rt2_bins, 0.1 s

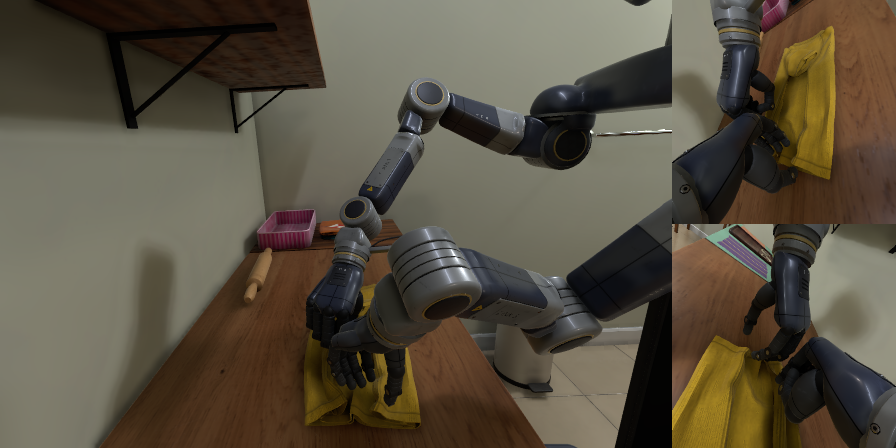R 554 97 63, 9 18 -98, 33 92 20, 0, tips 21 44 80, 18 48 125, 6 44 74, -10 40 67, -23 39 59. L 501 159 58, -4 3 -100, -57 82 4, 33, tips 15 -23 124, 21 -70 126, 4 -70 125, -12 -71 121, -28 -73 109. Base. Camera 521 521 394, 7 -96 -27, -100 -6 -5

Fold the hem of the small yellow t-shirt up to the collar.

0 130 128 129 124 129 133 255 128 128 128 128 128 128 128 128 128 128 128 128 128 128 128 127 129 128 127 126 116 168 128 128 128 128 128 128 128 128 128 128 128 128 128 128 128 128 128 128
